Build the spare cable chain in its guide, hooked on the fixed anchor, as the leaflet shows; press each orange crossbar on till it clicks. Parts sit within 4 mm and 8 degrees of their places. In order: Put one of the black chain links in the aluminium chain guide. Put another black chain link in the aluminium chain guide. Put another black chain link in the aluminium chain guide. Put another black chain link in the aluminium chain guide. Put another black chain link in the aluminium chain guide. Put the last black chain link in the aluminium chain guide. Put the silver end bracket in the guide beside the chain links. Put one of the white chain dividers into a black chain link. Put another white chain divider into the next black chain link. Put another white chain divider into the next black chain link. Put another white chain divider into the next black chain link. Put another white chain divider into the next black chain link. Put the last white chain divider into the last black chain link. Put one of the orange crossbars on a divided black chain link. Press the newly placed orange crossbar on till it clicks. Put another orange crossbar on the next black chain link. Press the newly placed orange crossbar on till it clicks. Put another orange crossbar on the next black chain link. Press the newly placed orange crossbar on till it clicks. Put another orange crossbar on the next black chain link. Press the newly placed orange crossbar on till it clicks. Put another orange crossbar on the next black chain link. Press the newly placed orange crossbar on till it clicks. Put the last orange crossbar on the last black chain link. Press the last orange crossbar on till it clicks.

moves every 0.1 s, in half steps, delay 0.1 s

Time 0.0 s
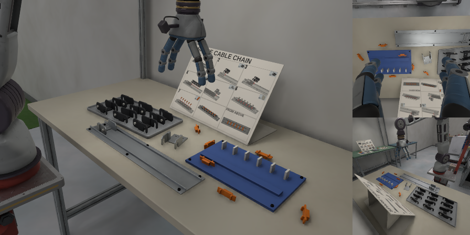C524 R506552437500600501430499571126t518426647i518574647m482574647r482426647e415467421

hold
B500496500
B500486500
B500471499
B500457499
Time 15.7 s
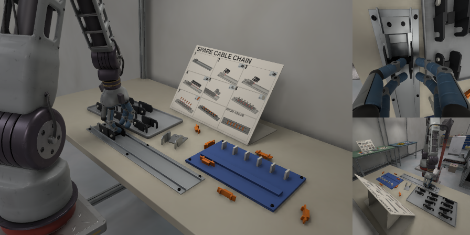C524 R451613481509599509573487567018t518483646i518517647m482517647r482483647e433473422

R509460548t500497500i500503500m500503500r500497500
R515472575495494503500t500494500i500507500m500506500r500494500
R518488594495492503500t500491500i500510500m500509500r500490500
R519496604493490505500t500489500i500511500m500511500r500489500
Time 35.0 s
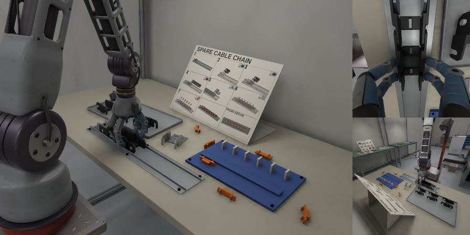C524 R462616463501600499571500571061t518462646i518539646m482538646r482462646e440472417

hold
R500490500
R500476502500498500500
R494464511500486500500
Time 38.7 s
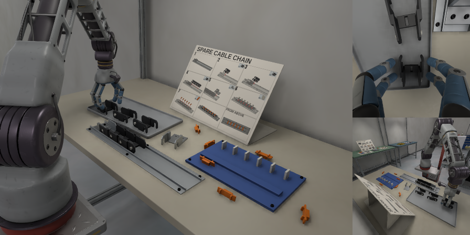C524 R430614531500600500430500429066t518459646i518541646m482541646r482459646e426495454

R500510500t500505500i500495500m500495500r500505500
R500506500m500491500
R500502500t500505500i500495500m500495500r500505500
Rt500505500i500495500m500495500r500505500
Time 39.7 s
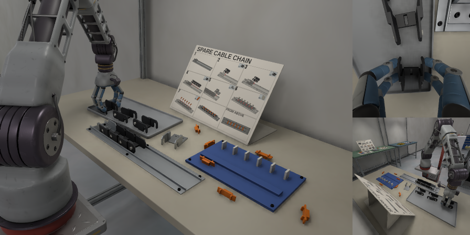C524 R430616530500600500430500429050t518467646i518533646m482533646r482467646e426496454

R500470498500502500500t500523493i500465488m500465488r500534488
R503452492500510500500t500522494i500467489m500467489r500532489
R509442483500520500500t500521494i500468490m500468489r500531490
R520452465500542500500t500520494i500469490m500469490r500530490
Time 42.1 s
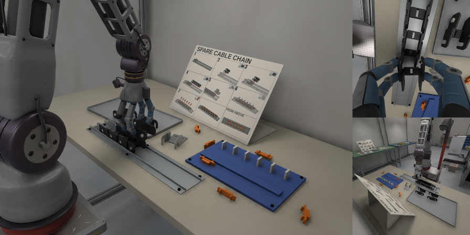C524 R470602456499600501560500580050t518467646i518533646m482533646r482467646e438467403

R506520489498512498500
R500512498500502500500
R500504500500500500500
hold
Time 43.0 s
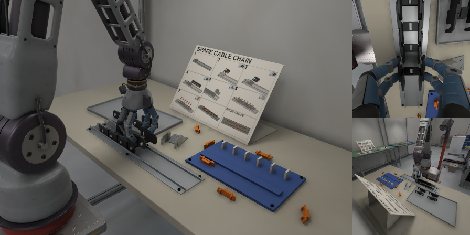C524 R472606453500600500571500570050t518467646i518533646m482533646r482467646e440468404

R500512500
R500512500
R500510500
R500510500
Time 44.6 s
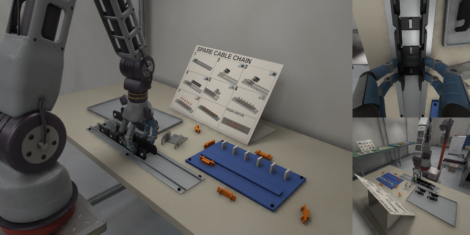C524 R472616453499600500571501570050t518467646i518533646m482533646r482467646e445471412

hold
R500500500
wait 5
Rt500517496i500475493m500475493r500525493
Rt500507499i500489498m500489498r500511498
Rt500499500i500500501m500500501r500500501
Ri500501500m500501500r500499500
hold
Rt500499500i500500499m500500499r500500499
Rt500498500i500502500m500502500r500498500
Rt500494500i500506500m500506500r500494500
Ri500506500m500507500
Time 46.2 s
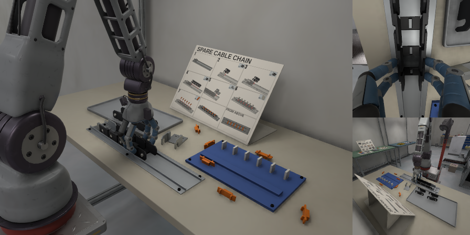C524 R472616453499600500571501570055t518464646i518536646m482535646r482464646e445471412

Ri500504500m500504500
hold
R500490500
R500476500500498500500
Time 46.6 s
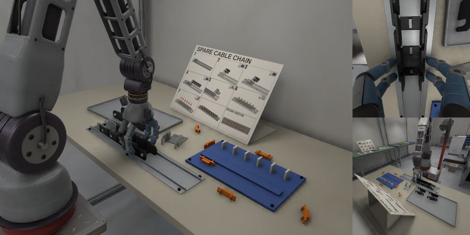C524 R472616453499600500571501570066t518459646i518541646m482541646r482459646e445471412

R497464508500486500500
R495458521500468500500m500501500
R489468535500446500500
R485482546500426500500
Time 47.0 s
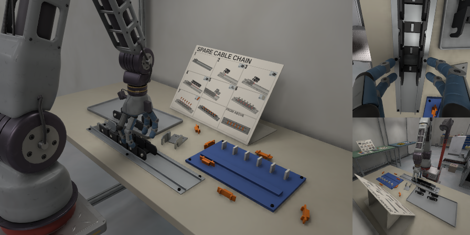C524 R471610454499600500563501578066t518459646i518541646m482541646r482459646e442469408

R484494554500414500500
R483496556500410500500
R483498556500410500500
R483498558500410500500
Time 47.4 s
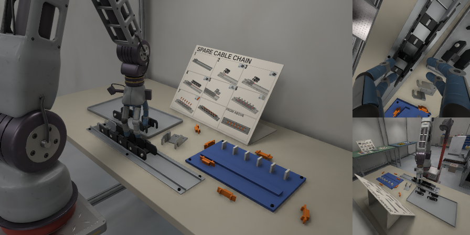C524 R468607465500600499510501600066t518459646i518541646m482542646r482459646e440470412

R483498558502410500500
R481498556502408502500
R481498556500408500500
R483498556500410500500
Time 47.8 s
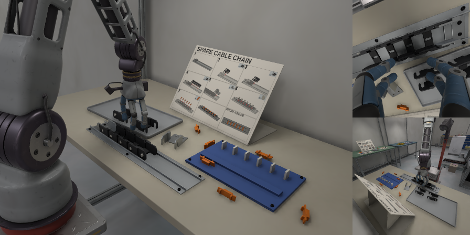C524 R464607477500600500447500585066t518459646i518541646m482542646r482459646e440473418

R483498556500410500500
R483498556500408500500
R481498558500408500500
R481498558500410500500
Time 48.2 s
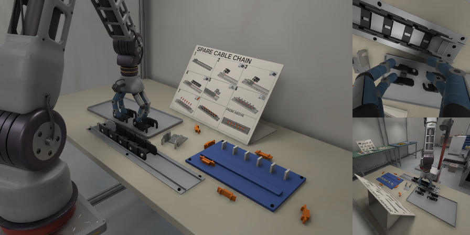C524 R460606489500600500406500534066t518459646i518541646m482542646r482459646e439476425

R483498556500410500500
R483498556500408502500
R483498556500410502500
R481500556502412500500
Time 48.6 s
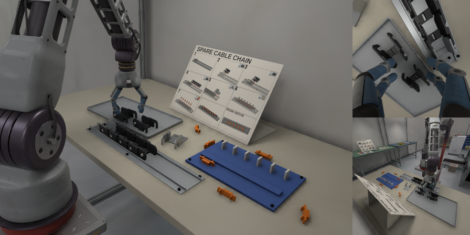C524 R457606501500600499405500469066t518459646i518541646m482542646r482459646e438479432

R485506546502424500500
R488516537500442500500
R493522521500464500500
R497522510
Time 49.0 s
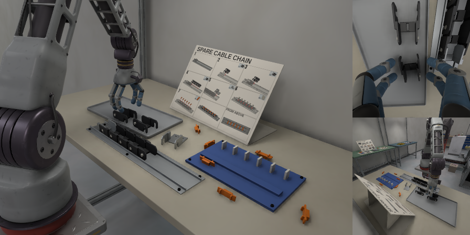C524 R453607510500600500434500425066t518459646i518541646m482542646r482459646e437484439

R500514502502496500500
hold
R500500498500500500500
hold
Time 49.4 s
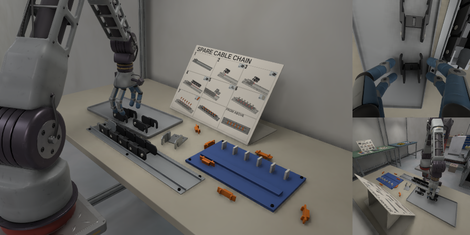C524 R453610512500600500440500420066t518459646i518541646m482542646r482459646e437485441

hold
R502508500
R502520500
R500526498
R500526498500502500500t500501500i500499500m500499500r500501500
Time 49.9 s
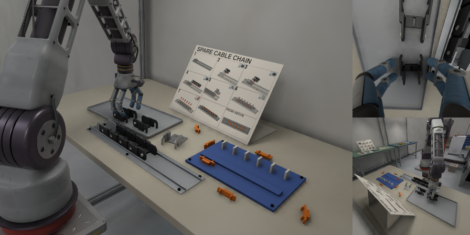C524 R453612512500600500440500420066t518459646i518541646m482542646r482459646e437486442

R500520500t500505500i500495500m500495500r500505500
Rm500492500
R500502500t500505500i500495500m500495500r500505500
Rt500505500i500495500m500495500r500505500
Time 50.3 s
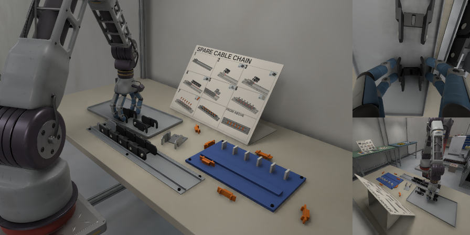C524 R453616511500600500439500421059t518463646i518538646m482538646r482462646e438488444

Ri500495500m500495500r500505500
Rt500502500i500497500m500497500r500503500
Rt500513498i500480496m500480496r500520496
Rt500525493i500465488m500465488r500535488
Rt500529490i500459484m500459484r500541484
R500490500t500526491i500463486m500463486r500537486
R500476500t500523493i500467489m500467489r500533489
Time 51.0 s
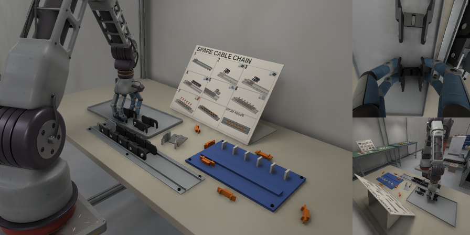C524 R453616511500600500439500421050t518467646i518533646m482533646r482467646e438488444

R501456496500506500500t500520494i500469490m500470490r500530490
R504444488500514500500t500519494i500471491m500471491r500528491
R510448475500534500500t500518495i500472492m500473492r500527492
R516466460500554500500i500473492
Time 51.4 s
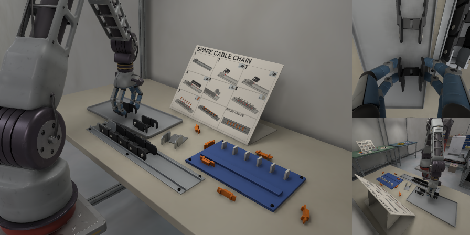C524 R453608510500600500436500423050t518467646i518533646m482533646r482467646e437484439

R522484447500572500500
R525494439500582500500i500472492
R526498437500586500500
R524498437498586500500
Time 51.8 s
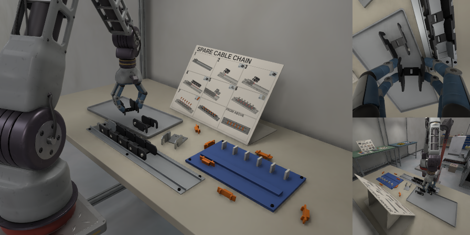C524 R458604500500600500408500462050t518467646i518533646m482533646r482467646e438478431

R525496439498586500500
R525496439500586500500
R526496437500586500500
R526498437500586500500
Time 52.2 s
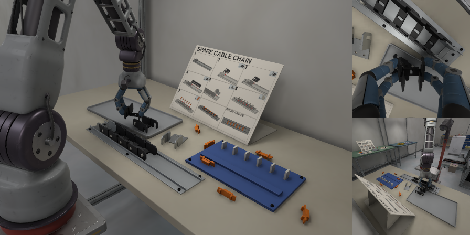C524 R463603487500600500403500523050t518467646i518533646m482533646r482467646e439474423

R526498437500586500500
R524498437500586500500
R526498437500586500500
R526498437498586500500
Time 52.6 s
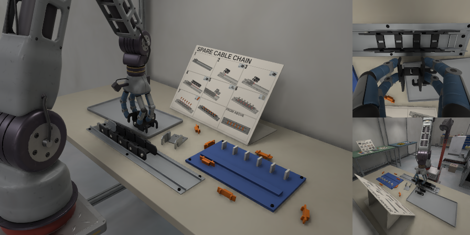C524 R469602474500600500435499576050t518467646i518533646m482533646r482467646e440471414

R526496437498586500500
R523498439500586498500
R525496439500586498500
R526498437500586500500
